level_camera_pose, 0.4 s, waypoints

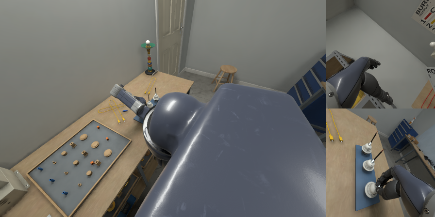R -163 618 590, 0 100 0, 91 0 42, 0, tips 15 39 124, 23 52 124, 6 55 125, -10 43 56, -22 42 51. L -499 328 -387, -56 62 -55, 58 77 27, 96, tips 15 12 123, 21 -106 124, 4 -106 125, -13 -107 122, -28 -104 102. Base. Head -70 46. Camera 720, 0 72 69, 100 0 0
R459654398500600500591500542000t500500500i500500500m500500500r500500500l500500500 L375582153444562445558577527096t500500500i500500500m500500500r500500500l500500500 B500500500 E500500

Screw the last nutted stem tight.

R459654397500600500587500550000t500499500i500501500m500501500
